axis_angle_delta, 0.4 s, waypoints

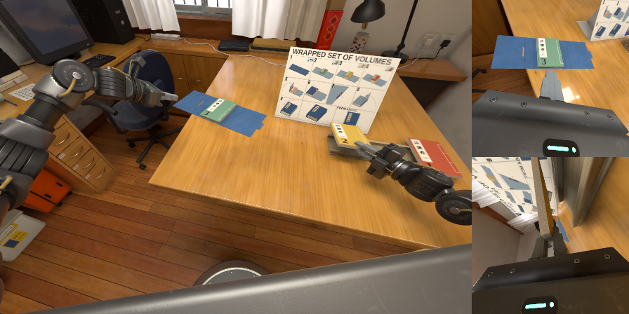R 490 -504 80, 92 36 -17, -21 8 -98, 11. L 740 150 175, 51 -65 -56, -78 -62 0, 0. Base. Camera 126 -11 543, 62 -8 -78, -13 -99 0

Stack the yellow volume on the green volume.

right position: 7.6 12.1 4.8; rotation: 0.18 0.20 -0.96 4.2; gripper: 0.0
left position: 0.0 0.1 0.0
base: 0.0 0.0 0.0
